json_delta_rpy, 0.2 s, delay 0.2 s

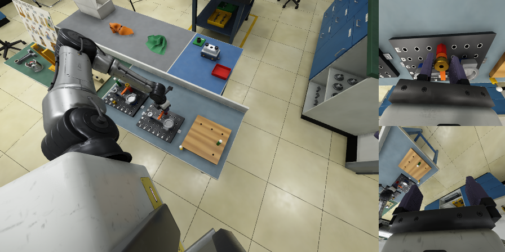R 555 -146 565, 0 0 -100, 0 -100 0, 94. L 270 476 71, 2 1 -100, 27 -96 0, 36. Base. Head 57 69. Camera 190 47 794, 19 30 -93, 84 -54 0

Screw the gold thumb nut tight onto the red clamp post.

{"left": {"position": {"x": 0.0, "y": 0.4, "z": -0.1}, "rotation": {"roll": 0.0, "pitch": 0.0, "yaw": 23.5}}}
